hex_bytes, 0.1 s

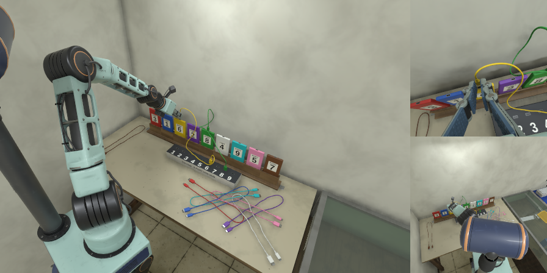R -115 667 1007, 36 72 59, 85 1 -52, 11. Base. Camera 865, 2 62 78, 100 -3 0

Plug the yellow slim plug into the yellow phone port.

7ED80280F800800800FFF800800800
